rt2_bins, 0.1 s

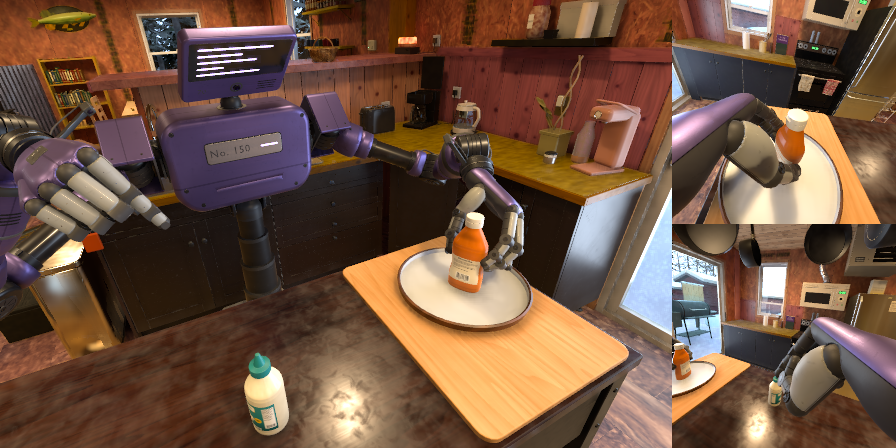R 672 -307 1319, 32 60 -74, 91 4 42, 0, tips 37 77 140, 30 84 218, 11 76 130, -17 70 116, -39 68 105. L 826 361 1093, 16 -68 -71, -97 -23 0, 71, tips 27 -33 217, 36 -131 219, 7 -130 220, -22 -126 213, -48 -156 191. Camera 1319 -278 1595, -78 41 -48, 48 87 -5

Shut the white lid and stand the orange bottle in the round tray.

0 128 128 128 128 128 128 255 128 128 128 128 128 128 128 128 128 128 128 128 128 128 128 128 128 128 128 128 128 169 128 128 128 128 128 128 128 128 128 128 128 128 128 128 128
